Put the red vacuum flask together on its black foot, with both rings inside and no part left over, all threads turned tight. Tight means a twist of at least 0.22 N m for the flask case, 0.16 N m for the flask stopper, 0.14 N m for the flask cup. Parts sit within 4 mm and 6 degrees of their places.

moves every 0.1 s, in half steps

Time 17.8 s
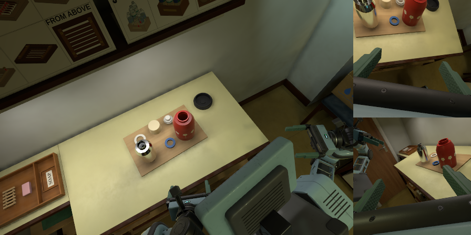C561 R590695318400507500501517599110e658767318 L491681276500573569599489511110e436688212

hold
R500496500 L500496500
R501488498e504488495 L501488498e502492505
R501476498e508476493 L501476498e504482506
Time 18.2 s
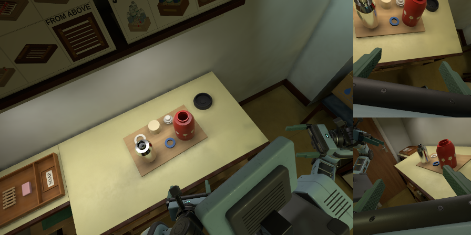C561 R590692318400507500501517599110e659765318 L491679276500573569599489511110e436687212

R501466498e509466491 L501466498e505472504
R501458498e510456493 L501456498e505466503
R500450500e512448497 L503448499502500501500e509458504
R500448500502500501500e512446499 L500448500e507458503
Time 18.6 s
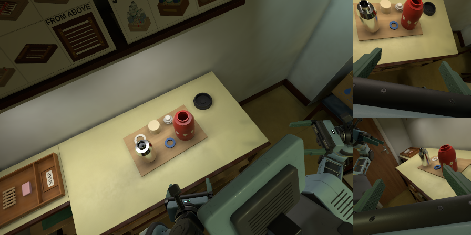C561 R590682317400507500501517599110e661756317 L492668276500572569599490511110e438680213

R500454500e508454497 L499454502e506460501
R500458500e503460497 L500460500e504462500
R499460502e503460497 L500460500e505462498
R502458501e505458498 L500458500e505462498
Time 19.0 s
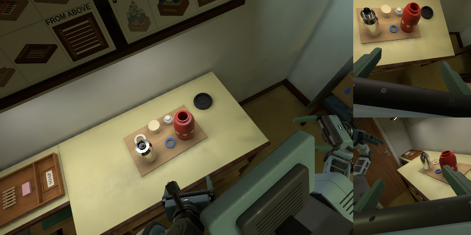C561 R590673317400507500501516599110e662745316 L492659276500572569599490511110e439671213

R502460501e503460497 L500462500e504464500
R500460500e502460496 L500460500e503462497
R498456499e503456497 L500456500e505458498
R500456500e503456497 L500456500e505458498
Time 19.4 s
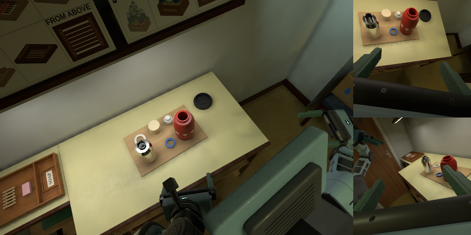C561 R590663317400506500501516599110e663736316 L492649276500572569599489511110e440662213

R500456500e503458497 L500456500e506458496
R500458500e502458496 L500456500e504460495
R500460500e503460495 L500458500e504460495
R500460500e503460495 L500460500e504460495
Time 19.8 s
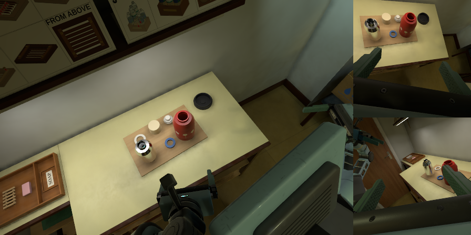C561 R591654317400506500501516599110e664726315 L492640276500572569599490511110e441653212

R500460500e503460495 L500462500e504462495
R499466502e501466489 L499468502e503466493
R498478504498500499500e496476485 L497478503e500474491
Re497488488 L497492503498500499500
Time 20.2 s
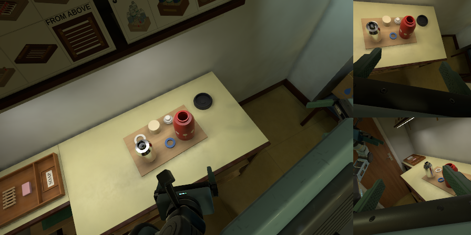C561 R590647318400507500501517599110e664719313 L492633276500572569599489511110e442646210

R499500502
L499502502
R500496500
hold
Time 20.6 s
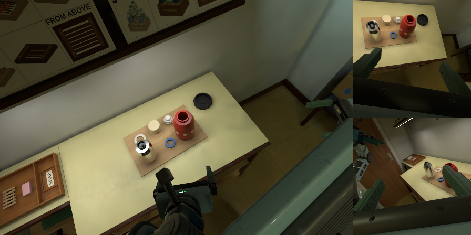C561 R590648318400507500501517599110e664719312 L491634276500573568599489511110e441646210

hold
B502498500
B508493501
B516486503
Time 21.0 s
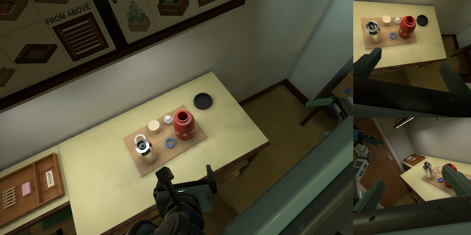C561 R590647320400507500501517599110e664719314 L491634278500573569599489512110e442646212

B524479505
B531473505
B535469506
B536468506
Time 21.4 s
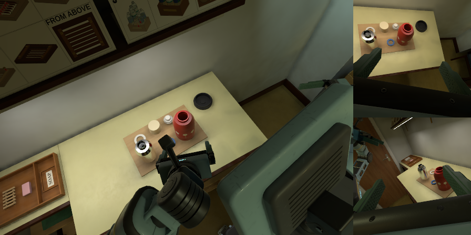C561 R590648339400507498499517599110e663719332 L492634296499573569599489513110e443646226

B535469506
B533472505
B528476505
B521482504
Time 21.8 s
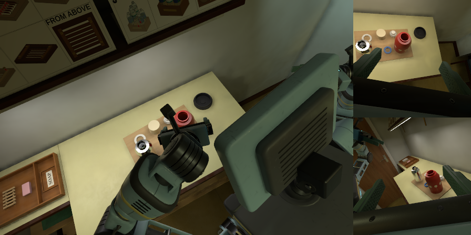C561 R589648357400507496497517598110e663719353 L492634312498573568598489515110e444646243

B513489502
hold
hold
hold
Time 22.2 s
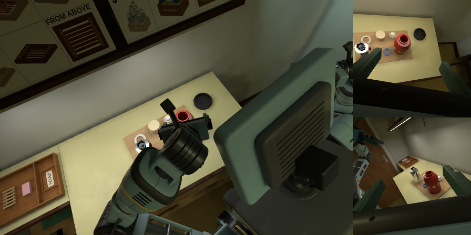C561 R589648360400507496497517599110e663719357 L492634315497573569598489515110e444646247

hold
hold
hold
hold
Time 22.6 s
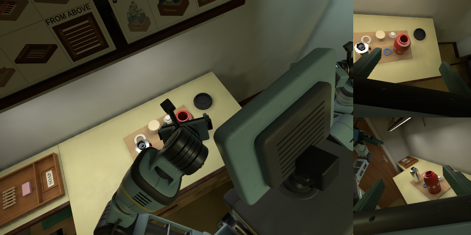C561 R589648360400507496497517599110e663719357 L492634315497573568598489515110e444646247

R498500499 L498502499
R494510504 L497512503e497500488
R486522511501502498500 L495526506e492502474
R471540520501506494500 L486550511499502502500e487522476
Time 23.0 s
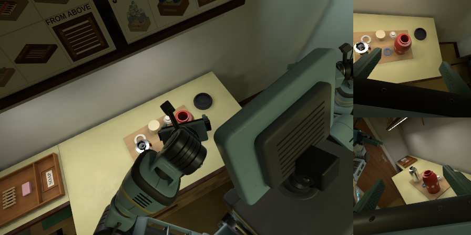C561 R587651362400508497499517599110e662720356 L491638316497573569598490515110e443646244

R458556529502508490500 L479574517497502501500e482542481
R447570537504510486500e496514489 L475592521496502500500e481558484
R443578542502512486500e498520479 L474598523497504503500
R443582542503514484500 L476600524497504503500
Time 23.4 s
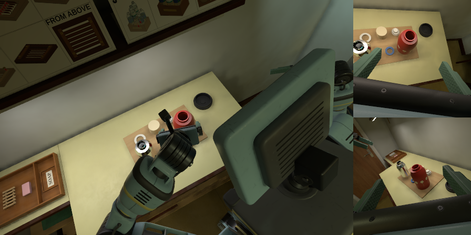C561 R575666370402518505508515599110e661725353 L485658321498575567599491513110e439658241

R444582540504514482500 L475600521497504503500
R443584542502516481500 L475604521495504502500e491576491
R442582544502516481500 L474602523495504502468
R444584545501516478500 L474602523494504504500
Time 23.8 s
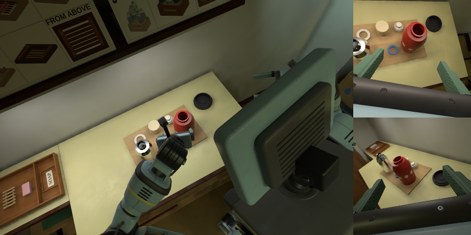C561 R562685379406531516520511597110e662725351 L479681326499577564599494510095e438673238

R445582543501516478500e484494519 L474600523496504505500
R446582541500516480500 L474600523497504503500
R445582543498516479500 L474602523497504503500
R445582543497516477500 L474602523495504502500
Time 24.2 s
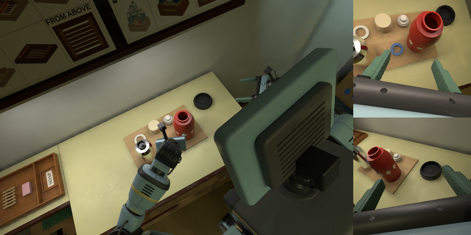C561 R550703389415545526532507594110e657725356 L474703332499579561600496507078e438684235

R447582544498516479500 L474602523495504502500
R448582542498516481500 L474602523497506503500e507538494
R446582541496516480500 L474600523497504503500e506534496
R444580540496514480500 L472600522497504503500
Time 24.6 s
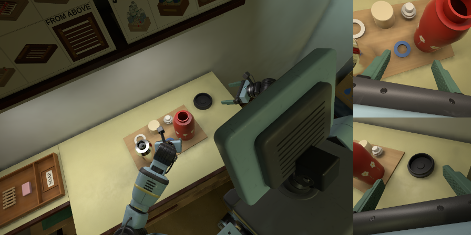C561 R538721398426558534544503590110e644729360 L467726337499581558600498504078e439693234

R446578541495514482500 L474600523497504503500
R447578539494512484500 L477592520497502503500
R447578539496512485500 L481580518497502501500
R450572536497510488500 L485558513499502502500
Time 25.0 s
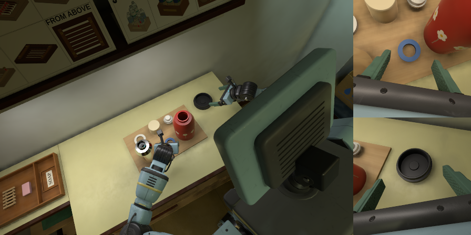C561 R526738406437568538552501586110e628732361 L463745341499583556600500502078e442701236

R457562531498508490500 L490536508
R469544523498506495500 L496516505
R483528514497504497500
R493512506
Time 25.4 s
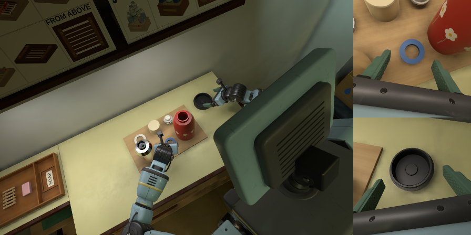C561 R520747411441571539555500584110e620733361 L462748342499583556600500502078e443704237

R497502501500500500500
hold
hold
R494504504 L500506504
R486510507 L500512509
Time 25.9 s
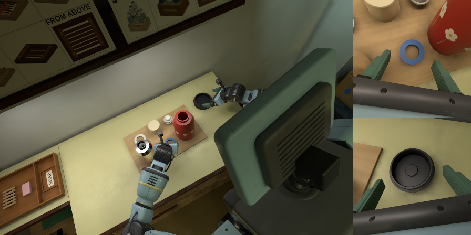C561 R518747411441571539555500584110e619733361 L462749343499583556600500502078e443704237

R475518511 L501524518
R469524514 L501530522498500499500
R472526513 L502532521
R478524514 L501526518
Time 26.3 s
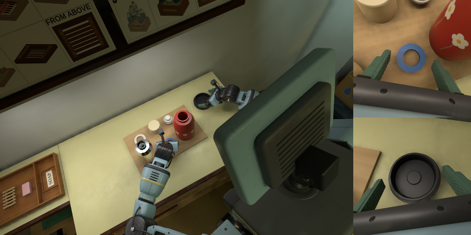C561 R512752414441571539555500584110e613733361 L462755347499583555600500502078e445707241

R483520512 L500522513
R488516508 L499516511e504500511
R491510505 L498512508
R494506504 L499506506
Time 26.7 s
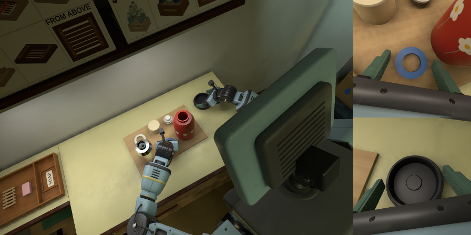C561 R510755416441571539555500584110e610733360 L462759350499583555600500502078e446707244

hold
hold
R500500500500500500460 L500498500500500500460
R500500500500500500460 L500498500500500500460
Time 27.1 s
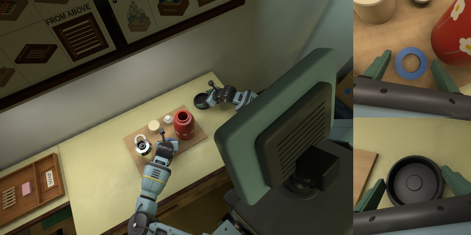C561 R510756416441571539555500584105e610733360 L462759350499583555600500502069e447708244

R500500500500500500460 L500500500500500500460
R500500500500500500490 L500500500500500500460
R500500500500500500490 L500500500500500500490
R500500500500500500490 L500500500500500500490
L500500500500500500490
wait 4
R501490498
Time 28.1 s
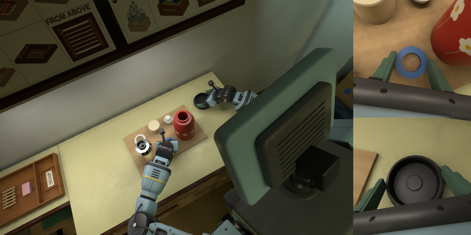C561 R510756416441571539555500584104e610733360 L462759350499583555600500502057e447708244

R503482495500498500500
R506476478500490500500
R509478456500484500500
R516486437500476500500
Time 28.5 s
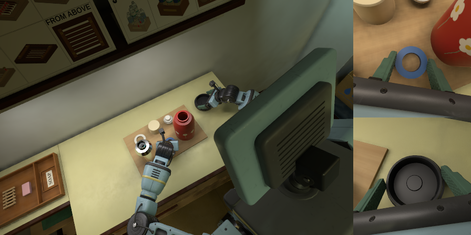C561 R511751409438571533547500588104e613733361 L462759350499583555600500502057e447708244

R516496426499470502500
R518502427499470502500
R516504432500474500500e534510489
R512502450500482500500
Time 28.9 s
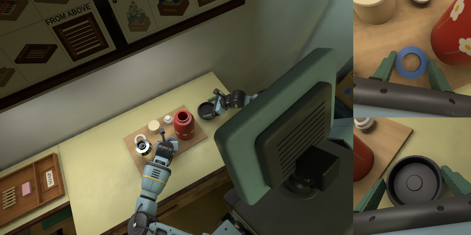C561 R515751394432570520528500596104e622735359 L462759350499583555600500502057e447708244

R507502470498492499500
R504500486498496499500
hold
R500500500
hold
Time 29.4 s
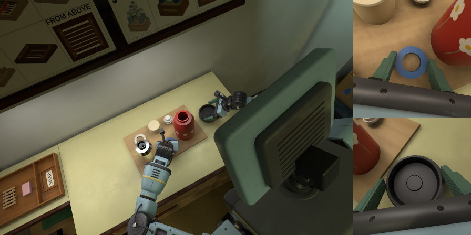C561 R516752391432571518525500597104e624735359 L462759350499583555600500502057e447708244

R500502500
R500508500
R500516500
R500518500502500501500
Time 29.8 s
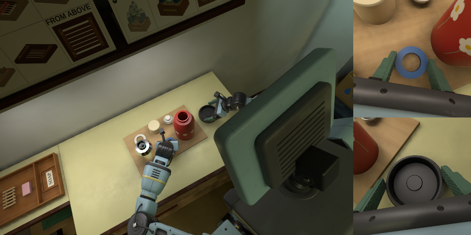C561 R516754391432571518525500597104e624736358 L462759350499583555600500502057e447708244

R500518500
R501514498
R500508500
hold
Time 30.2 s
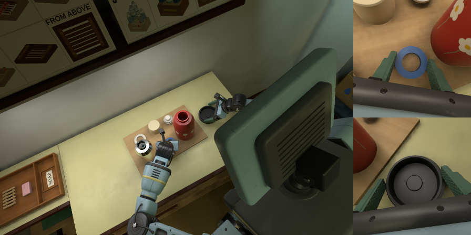C561 R516756391431570518525500597104e625736357 L462759350499583555600500502057e447708244

hold
R500504500498500499510 L501490498
R500502500 L509478495
L531470486500502500500
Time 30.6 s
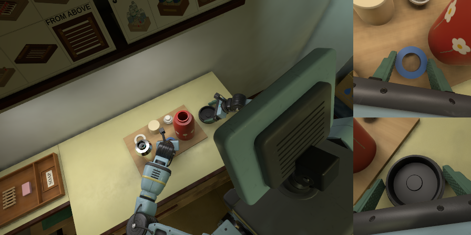C561 R516756391431571518525500597110e625736357 L463756349499583555600500501057e446707243

R500496500 L557470471500504500500
R500488500 L578476459500504500500
R504478502500502500500 L592484454500504500500
R516472514501508498500 L599490453500506500500e504512495
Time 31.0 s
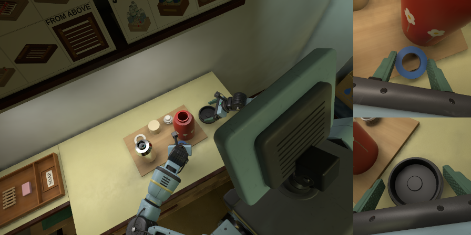C561 R516753391432571519527500596110e625736358 L481751340501583556600500498057e446708241

R530472525501514498500 L602494457501506498500e506514505
R545474536499522497500 L604494465501506498500
R554480545499530497500 L606494476500506500500
R557482548499532497500 L605494496500508500500
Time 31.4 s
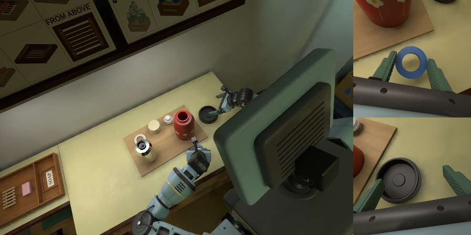C561 R527747400437572531544500590110e629734359 L504750333504583556600500493057e449713245

R559486549499532497500 L603498517498508499500
R559488549499534497500 L586498547498506499500e549514584
R559490549497534497500 L567500570500506500500e548502586
R558490547497528497500 L541500592500506500500
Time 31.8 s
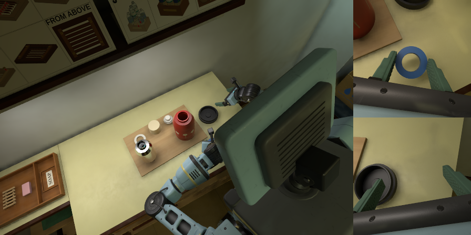C561 R539745411448574543565501576110e634733359 L522750345507583555599500488057e459716262

R554492540499524497500 L521502602500508500500
R539490531501518498500 L505498608502508501500
R524496520499510497500 L496498608502506501500
R511498510 L489498610501506498500
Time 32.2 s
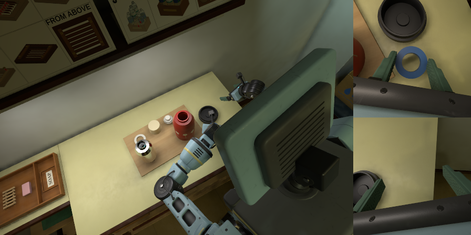C561 R547743417454575548573500568110e637731360 L523750368509583554599500483057e469713277

L485500608501506498500
R500500500 L483500600
R500500500 L483498589502502501500
L485498566502502501500
